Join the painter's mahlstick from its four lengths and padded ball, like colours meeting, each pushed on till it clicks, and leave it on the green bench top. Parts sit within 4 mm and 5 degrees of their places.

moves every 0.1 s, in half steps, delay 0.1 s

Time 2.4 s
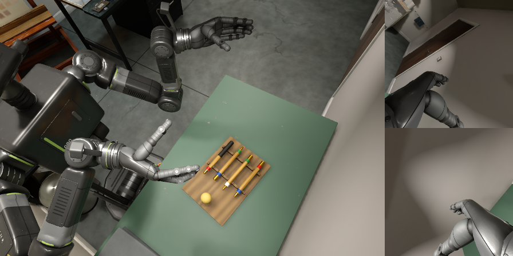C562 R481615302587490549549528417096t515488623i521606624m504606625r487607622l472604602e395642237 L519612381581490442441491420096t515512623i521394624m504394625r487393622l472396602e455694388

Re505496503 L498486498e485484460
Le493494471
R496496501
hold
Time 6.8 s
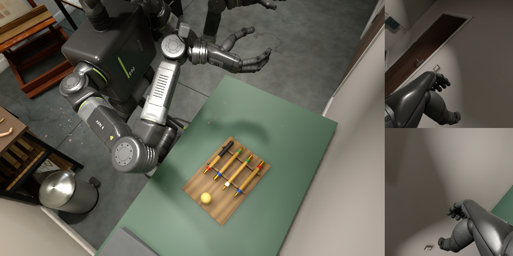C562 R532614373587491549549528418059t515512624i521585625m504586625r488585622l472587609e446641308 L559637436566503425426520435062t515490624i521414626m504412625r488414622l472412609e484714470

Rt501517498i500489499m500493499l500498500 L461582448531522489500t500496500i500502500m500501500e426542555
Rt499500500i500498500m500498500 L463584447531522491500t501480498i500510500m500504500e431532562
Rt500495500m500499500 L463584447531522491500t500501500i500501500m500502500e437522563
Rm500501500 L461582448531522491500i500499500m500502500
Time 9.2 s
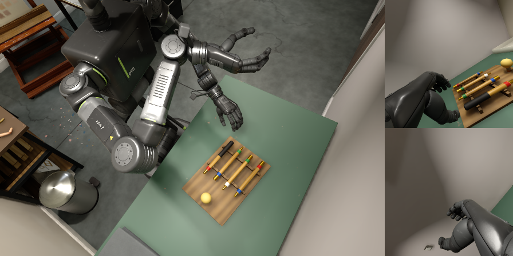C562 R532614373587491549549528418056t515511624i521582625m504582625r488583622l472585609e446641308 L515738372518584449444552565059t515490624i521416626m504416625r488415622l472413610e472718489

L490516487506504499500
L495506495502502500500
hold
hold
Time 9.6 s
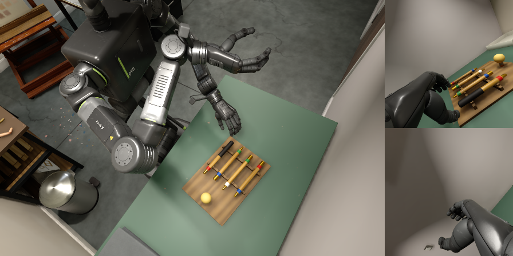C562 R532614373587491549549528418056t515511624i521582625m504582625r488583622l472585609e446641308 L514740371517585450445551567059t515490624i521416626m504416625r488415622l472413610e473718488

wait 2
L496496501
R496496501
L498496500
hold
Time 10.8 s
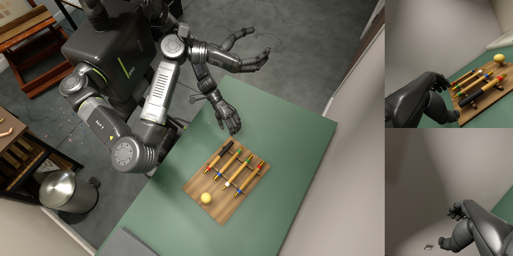C562 R532614373586491550550530419056t515511624i521582625m504582625r488583622l472585609e446642308 L514740372518585450445551567059t515490624i521416626m504416625r488415622l472413610e473718488

R507534519518486513500e497508496
R508544525525482516500e498512498
R509554529532480521500e498516498
R508564535541478528500e495518495
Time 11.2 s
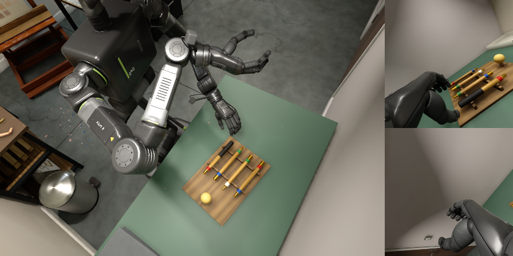C562 R533622378582492557554546429056t515511624i521582625m504582625r488583622l472585609e446644307 L514740372518585450445551567059t515490624i521416626m504416625r488415622l472413610e473718488

R504568540552476532500e495522497
R499568545560474535500e493526495
R496568547567476540500e495532497
R490564548576478544500e491534493
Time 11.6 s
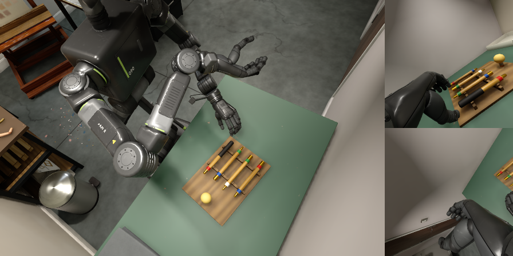C562 R534638388573484566546583469056t515511624i521582625m504582625r488583622l472585609e445650306 L514740371517585450445551567059t515490624i521416626m504416625r488415622l472413610e473718488

R487558545587480549500e489536494
R488546536594486554500e484534490
R492538526600492557500e485536492
R498526514605498560500e485538494
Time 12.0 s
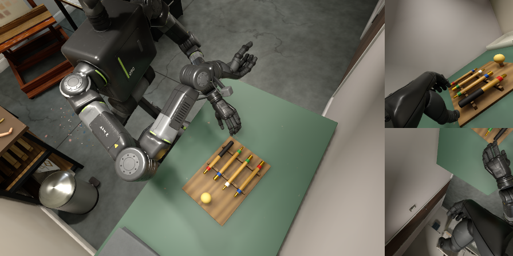C562 R532648395576469558512593534056t515511624i521582625m504582625r488583622l472585609e442657305 L514740372517585450445551567059t515490624i521416626m504416625r488415622l472413610e473718488

R506522501610502563500e485540496
R516522483612508563500e483540497
R528524461616516564500e481540497
R537530441616524566500
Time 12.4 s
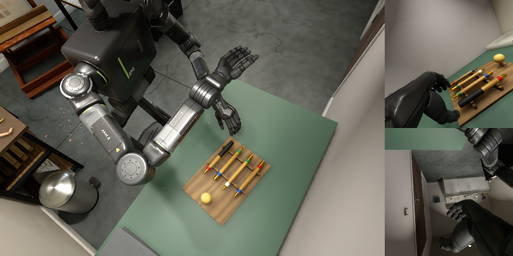C562 R537653391592473527484537591056t515511624i521582625m504582625r488583622l472585609e439665304 L514740372517585450445551567059t515490624i521416626m504416625r488415622l472413610e473718488

R542544424616530564500
R546562409614536563500
R542582398609542559500 L498498500
R535598391602546556500e478534500
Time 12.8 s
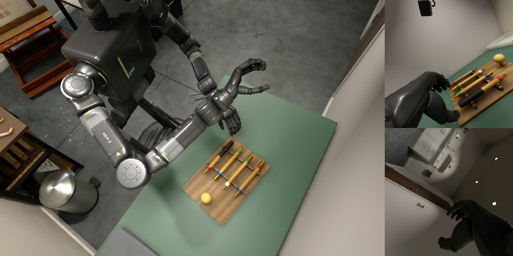C562 R546664374600505498504464593056t515511624i521582625m504582625r488583622l472585609e435674304 L514740372517585450445551567059t515490624i521416626m504416625r488415622l472413610e473718488

R524616387596550555500e478530500
R510626389589554550500e480526499
R494636391581558548500e480528501
R478638402572558545500e480526501
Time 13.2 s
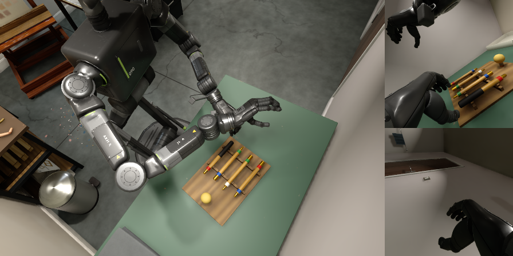C562 R549691350585550482553426541056t515511624i521582625m504582625r488583622l472585609e430680304 L514740371517585450445551567059t515490624i521416626m504416625r488415622l472413610e473718488

R466630414561556541500e482522501
R456624426552552536500e482520501
R451612437544548531500e484518503
R449596450535544529500e486514502
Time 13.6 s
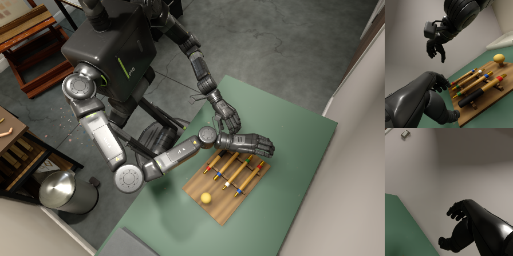C562 R541720332559579482577439484056t515511624i521582625m504582625r488583622l472585609e426684305 L514740371517585450445551567059t515490624i521416626m504416625r488415622l472413610e473718488

R451580459528538524500e490512502
R457566471521532519500e492510501
R464548479514524514500e494506501
R476528490510514511500
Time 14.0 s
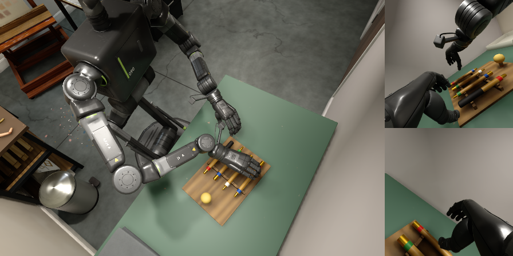C562 R530738324540591486577458452056t515511624i521582625m504582625r488583622l472585609e424686305 L514740371517585450445551567059t515490624i521416626m504416625r488415622l472413610e473718488

R487514494505508505500
R496502499
hold
hold
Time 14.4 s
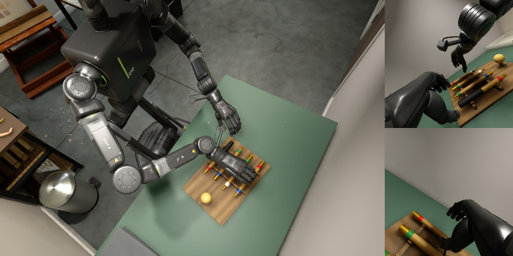C562 R528740323537592487576461448056t515511624i521582625m504582625r488583622l472585609e424687305 L514740371518585450445551567059t515490624i521416626m504416625r488415622l472413610e473718488

hold
hold
R500496502
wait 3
L500504498t500495500i500505500m500505500r500505500l500504500
L501510494
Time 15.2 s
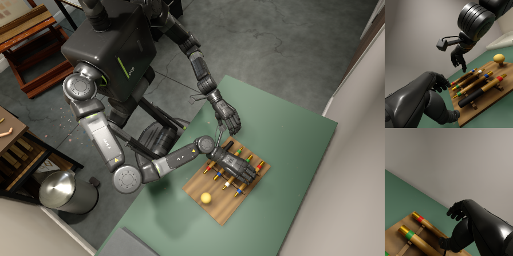C562 R529740323537592487576461448056t515511624i521582625m504582625r488583622l472585609e424687305 L514740371517585450445551567055t515488625i521419626m504418625r488418622l472416610e472718488

L504522487i500505500m500505500r500505500l500503500
L507532483t500496500i500505500m500505500r500505500l500503500
L508538476t500496500i500505500m500505500r500505500l500504500
L508540474t500496500i500506500m500505500r500505500
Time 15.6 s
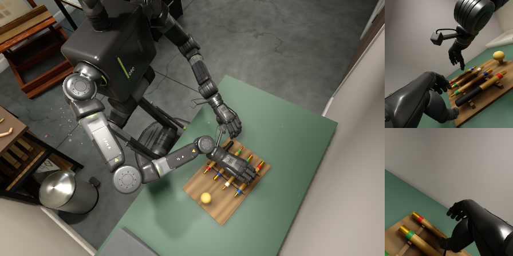C562 R529740323537592486576461448056t515511624i521582625m504582625r488583622l472585609e424687305 L515746368517585450445551567045t515484625i521424626m504424625r488423622l472420610e471720483

L508540476t500496500i500506500m500505500r500505500l500503500
L507534481t500496500i500506500m500505500r500505500l500504500
L504526485500500502500t500496500i500506500m500505500r500505500
L502518489t500496500i500506500m500505500r500505500l500504500
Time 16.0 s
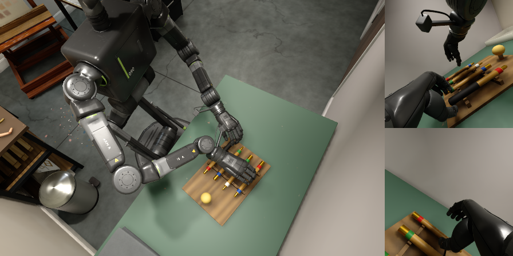C562 R529740323537592487576461448056t515511624i521582625m504582625r488583622l472585609e424687305 L517754363517585450445550567032t515479625i521433626m504431625r488430622l472424610e470721478

L501510496t500495500i500506500m500505500r500505500l501504500
L500504498t500495500i500506500m500505500r500505500l501504500
Lt499495500i500506500m500505500r500505500l500504500
Lt499495500i500506500m500505500r500505500l500504500
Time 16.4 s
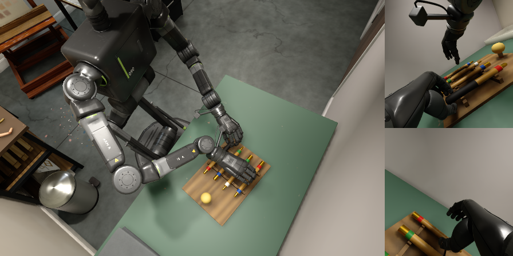C562 R529740323537592487576461448056t515511624i521582625m504582625r488583622l472585609e424687305 L517756362517585450445550567020t515473625i521439626m504437625r488436622l472429610e470721476

Lt500495500i500501500m500505500r500505500l500505500
Lt500500499m500505500r500505500l500505500
Li500501499m500505500r500505500l500506500
Lt500493498i500506498m500501499r500507500l500508500
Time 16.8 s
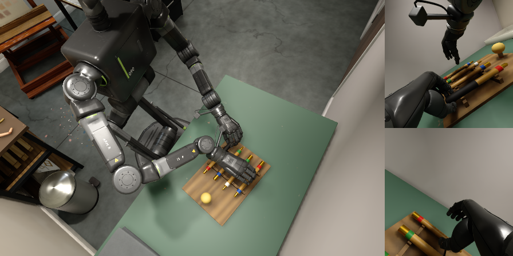C562 R529740323537592487576461448056t515511624i521582625m504582625r488583622l472585609e424687305 L517756362517585450445550567018t515473624i521439626m504441626r488442622l472435610e470721476

Lt501481495i500511497m500502498l500510500
Lt503471491i499515495m500504497
Lt503470489i499517493m500507496
Li498519493m500509496
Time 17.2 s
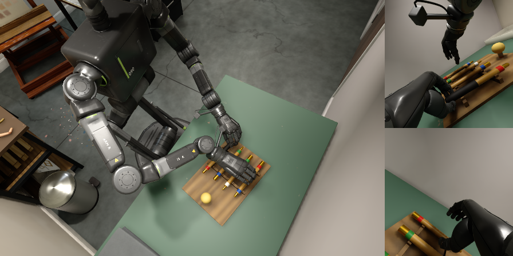C562 R529740323537592487576461448056t515511624i521582625m504582625r488583622l472585609e424687305 L517756362517585450445550567014t515469624i521439626m504440625r488447622l472445610e470721476

Lt503473490
Li499515495r500502498
L500498502
Lt503474490r501502498
Lr501502497
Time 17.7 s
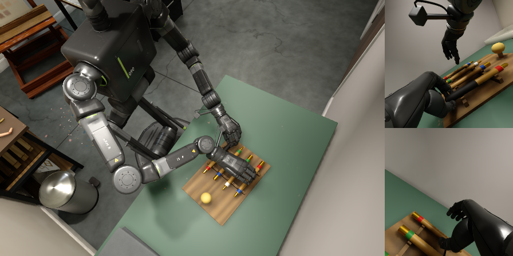C562 R529740323537592487576461448056t515511624i521582625m504582625r488583622l472585609e424687305 L517756362517585450445550567014t515468624i521439626m503440626r488450619l472445610e470721476

Lr501502497
Lr500502498
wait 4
R502504502500500502500t500505500i500495500m500495500r500495500l500496500
R504510499
R510522498500500502500t500505500i500495500r500495500l500496500
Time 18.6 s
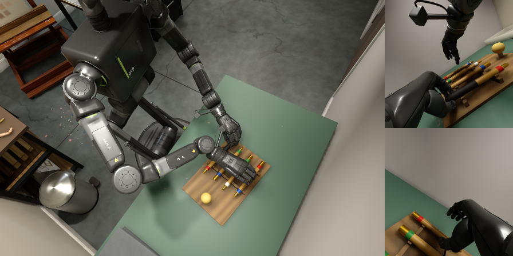C562 R529741323537592487577462448050t515514624i521579626m504579625r488580622l472582610e424687306 L517756362517585450445550567014t515468624i521439626m503440626r488452617l472445610e470721476

R513534496503500504500t500504500i500495500m500496500r500495500l500496500
R517542495505500503500t500504500i500495500m500496500r500495500l500496500
R519544493503502504500t500504500i500495500m500496500r500495500l500496500
R517542495503502504500t500504500i500494500m500496500r500495500l500496500
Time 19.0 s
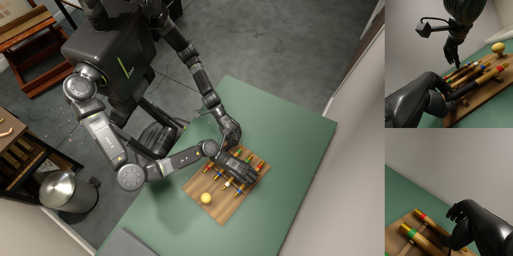C562 R533749321534593489577465447040t515519624i521573626m504574625r488574622l472577609e427690309 L517756362517585450445550567014t515468624i521439626m503440626r488452617l472445610e470721476

R513536496t500504500i500495500m500496500r500495500l500496500e517508516
R508526499t500504500i500494500m500496500r500495500l500496500
R506516499t500504500i500494500m500496500r500495500l500496500
R502510500t500504500i500494500m500496500r500495500l500495500
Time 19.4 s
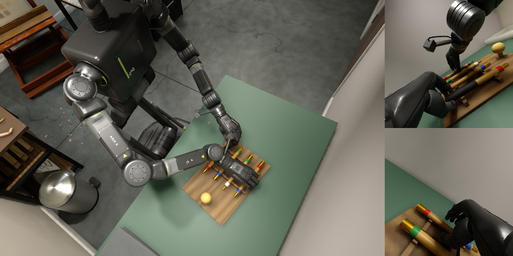C562 R535756321533594489577466446029t515524624i521566626m504569625r488567622l472572610e430692312 L517756362517585450445550567014t515468624i521439627m503440626r488452617l472445610e471722476

R502504500t500504500i500494500m500496500r500495500l500495500
Rt500504500i500494500m500496500r500495500l500495500
Rt500504500i500494500m500496501r500495500l500494500
Rt500504500i500494499m500496500r500495500l500494500
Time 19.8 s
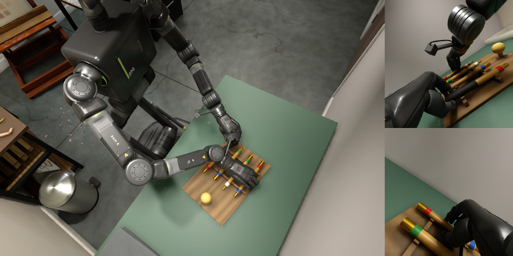C562 R535757321533594489577466446020t515528624i521560626m504565625r488562622l472566610e431692313 L517756362517585450445550567014t515468624i521439626m503440626r488452617l472445610e471721476

Rt500505500i500499499m500495500r500495500l500494500
Rt499500500m500495500r500494500l501494500
Rm500495500r500494500l501494500
Rm500495500r500495500l500494500
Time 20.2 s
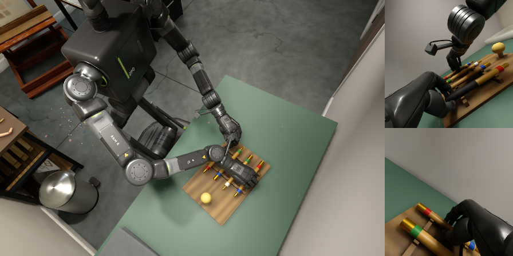C562 R536757320533594489577466446016t515528625i521559625m504558625r488554622l473558610e431692313 L517756362517585450445550567014t515468624i521439626m503440626r488452617l472445610e471721476

Rm500495500r500499500l500495500
Rm500495500
Rt501509498i500497499m500499499r500499499l500500499
Rt501515496i500494498m500498498r500497499
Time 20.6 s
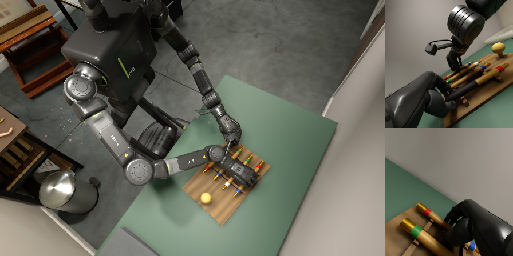C562 R536757320533594489577466446014t515528625i521559625m504555626r487554622l472553609e431692313 L517756362517585450445550567014t515468624i521439626m503440626r488452617l472445610e471721476

Rt502520494i499491497m500496497r500497498
Rt501518495r501496498
Ri499490497m500494497
hold
Rr500497499
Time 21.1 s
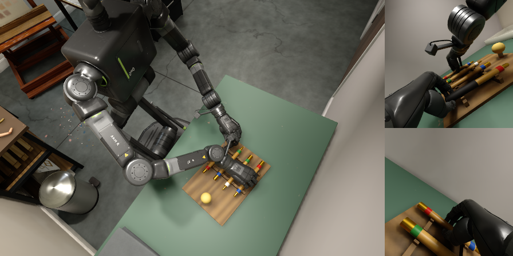C562 R536757320533594489577466447011t515531624i520558625m503556625r488554622l472554609e431692313 L517756362517585450445550567014t515468624i521439626m503440626r488452617l472445610e471721476

Ri500491497
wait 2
R498490502
R496482501
R490470500
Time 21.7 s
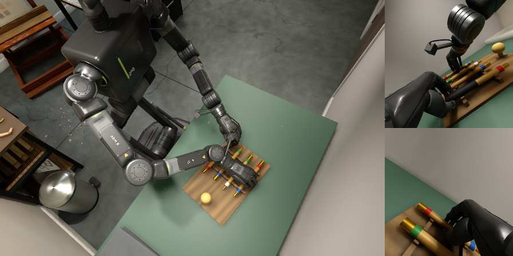C562 R535755320533594489577466446011t515531624i521558625m503555625r487553622l472554609e430692312 L517756362517585450445550567014t515468624i521439626m503440626r488452617l472445610e471721476

R481462497
R460456490498500498500
R436454482495500497500
R415460477495500495500e425476449
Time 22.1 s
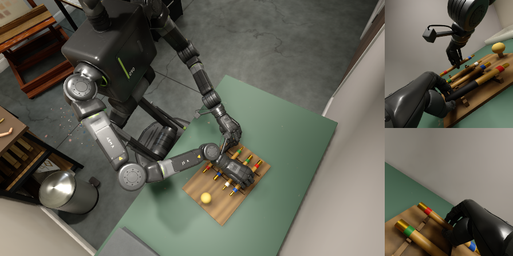C562 R526746318535593487577464447011t515531624i521558625m503555625r487553622l472554609e423689305 L517756362517585450445550567014t515468624i521439627m503440626r488452617l472445610e471721476

R403464475497500494500e413474451
R396466472495502493500e405472455
R392468471495502493500
R394470473495500495500t500517495
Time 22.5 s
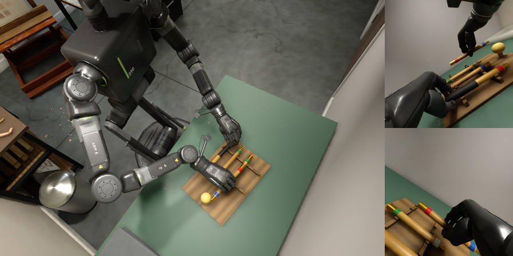C562 R507740312539591484575459448011t515531624i521558625m503555625r487553622l472554609e404683296 L517756362517585450445550567014t515468624i521439627m503440626r488452617l472445610e471721476

R395474475495500495500
R402490482495500495500
R407510487495502495500
R418532497495502495500e445488499
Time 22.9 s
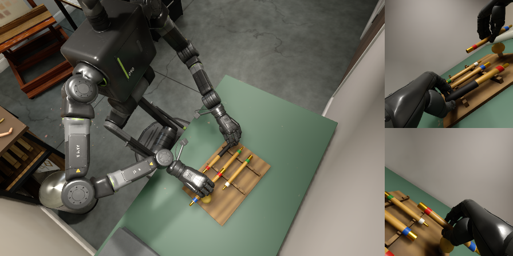C562 R484739307543588480572453449011t515531624i521558625m503555625r487553622l472554609e385677292 L517756362517585450445550567014t515468624i521439627m503440626r488452617l472445610e471721476

R428548506495500495500e462500504
R435560511495500495500e471512509
R438562508497500494500
R449554508497500496500
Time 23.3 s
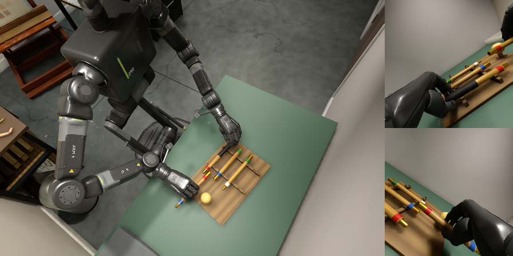C562 R472749309546586478570449450011t515531624i521558625m503555625r487553622l472554609e378678294 L517755362517585450445550567014t515468624i521438627m503440626r488452617l472445610e471721476

R457544507498502498500t499517494
R471530507498502498500
R483518505
hold
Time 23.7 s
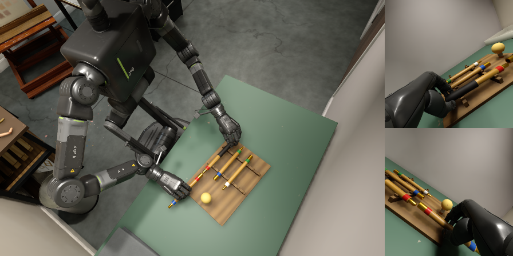C562 R466757309547585477569448450011t515531624i521558625m503555625r487553622l472554609e376681296 L517756362517585450445550567014t515468624i521438627m503440626r488452617l472445610e471721476

R498502502
hold
R500498502
hold
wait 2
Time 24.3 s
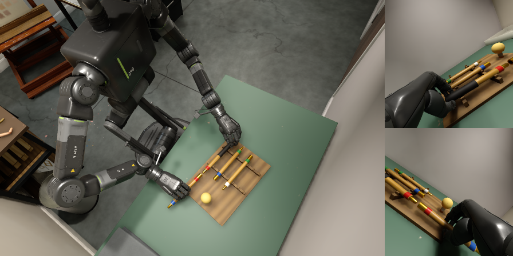C562 R465757310547585477569448450011t515531624i521558625m503555625r487553622l472554609e376681296 L517756362517585450445550567014t515468624i521438627m503440626r488452617l472445610e471721476

R502498500
hold
R502498502
hold
Rt499517495i499490496
hold
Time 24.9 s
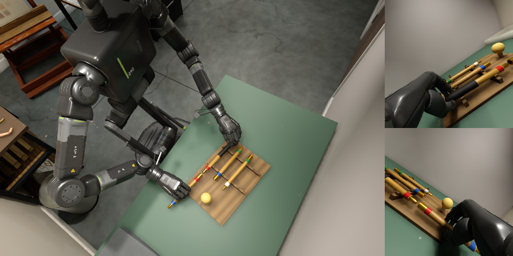C562 R465757309547585477569448450011t515531624i521558625m503555625r487553622l472554609e376681296 L517756362517585450445550567014t515468624i521438627m503440626r488452617l472445610e471721476

R503498504
R507500505500498498500
R509500507
R510500509
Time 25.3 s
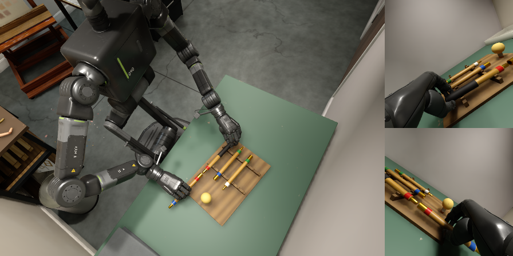C562 R467758310548585477569447451011t514531624i520558625m503555625r487553622l472554609e376682296 L517756362517585450445550567014t515468624i521438627m503440626r488452617l472445610e471721476

R510500511
R510498509
R508498509
R510496511
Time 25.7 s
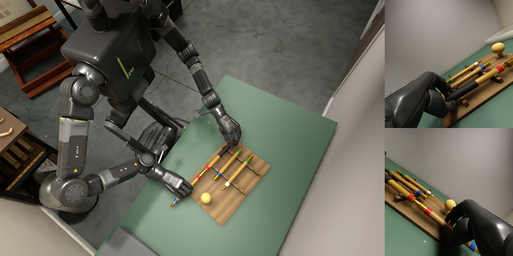C562 R468758312548585477569447451011t514531624i520558625m503555625r487553622l472554609e378684297 L517756362517585450445550567014t515468624i521438627m503440626r488452617l472445610e471721476

R510498511
R508498509
R508498509
R508496509
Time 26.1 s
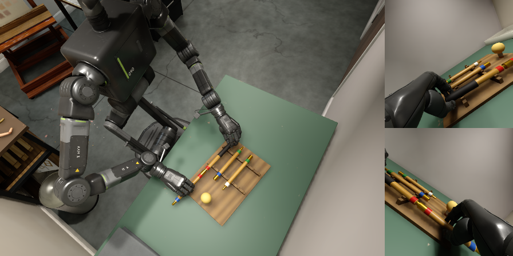C562 R470758313548585477569447451011t514531624i520558625m503555625r487553622l472554609e379685297 L517756362517585450445550567014t515468624i521438627m503440626r488452617l472445610e471721476

R508496509
R505498507
R508498509
R508498509
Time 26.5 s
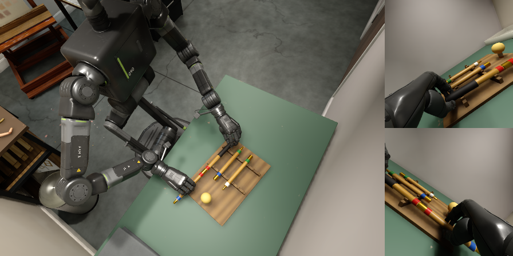C562 R471758315548585477569447451011t514531624i520558625m503555625r487553622l472554609e380686298 L517756362517585450445550567014t515468624i521439627m503440626r488452617l472445610e471721476

hold
R500498500 L500498502
R498498500
hold
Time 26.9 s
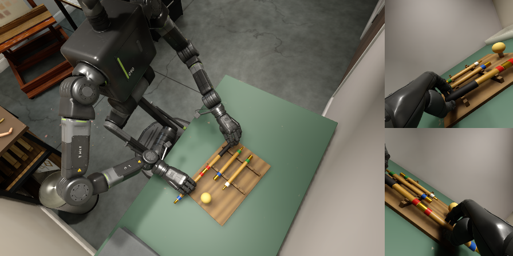C562 R471758315548585477569447451011t514531624i520558625m503555625r487553622l472554609e380686298 L517756362517585450445550567014t515468624i521438627m503440626r488452617l472445610e471721477

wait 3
R503498504t500522493i500489496m501494497
R505498507t503534485i500482492m501490495r501497499
R510496511t504541480i500478490m501488494r501496498
R515496518500498500500t504541479i499477489m501487493r501495498l500499500
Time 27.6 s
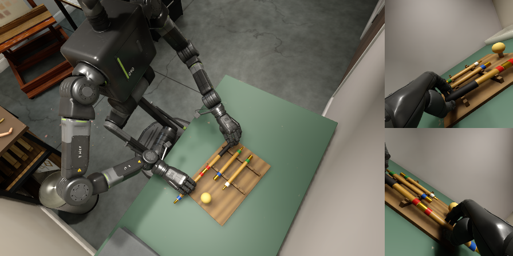C562 R472758315548585477569447451010t514532624i521558625m503555625r487553622l472554609e380687298 L518756362517585450445550567014t514468624i521439627m503440626r488452617l472445610e471721477

R520496521
R522496525t506540480m503486493 L495498497
R523496527
R520496523i498476489r501495498l502498499
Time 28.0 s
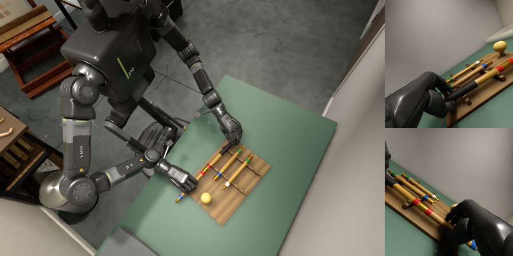C562 R475757319548585477570447451000t514545620i521550622m507551623r488549620l472553609e383690299 L517755362517585450445550567014t514468624i521438627m503439626r488452617l472445610e471721477

Rt506528484i498485493m497491496r500498499l501499500
R503496504
Ri498484492m498490495r500499500
Rt507527484i497482491m501490495l500499500
